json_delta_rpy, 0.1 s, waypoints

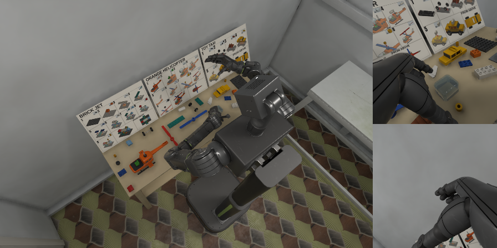R 425 -125 537, 17 99 0, 97 -17 17, 81, tips 13 -10 103, 18 89 104, 3 89 105, -11 90 102, -24 88 86. L 349 -169 137, -10 -50 -86, -95 30 -6, 60, tips 13 10 103, 13 -89 104, 5 -36 62, -8 -34 56, -18 -33 50. Base. Camera -97 464 1404, 36 -29 -89, -60 -80 2

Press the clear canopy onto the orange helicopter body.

{"right": {"position": {"x": 0.4, "y": 0.0, "z": -0.2}, "rotation": {"roll": 0.0, "pitch": -0.1, "yaw": 0.0}}, "left": {"position": {"x": 50.7, "y": -16.6, "z": -39.7}, "rotation": {"roll": -6.3, "pitch": 4.6, "yaw": 16.3}, "thumb": {"thumb_x": 0.0, "thumb_y": 0.1, "thumb_z": 0.2}, "index": {"index_x": 0.1, "index_y": 0.5, "index_z": 0.0}, "middle": {"middle_x": 0.0, "middle_y": 0.1, "middle_z": -0.5}, "ring": {"ring_x": 0.0, "ring_y": -0.1, "ring_z": -0.5}, "little": {"little_x": 0.2, "little_y": -0.1, "little_z": 0.0}}, "base": {"forward": 0.0, "left": -1.0, "turn_left": 0.0}}
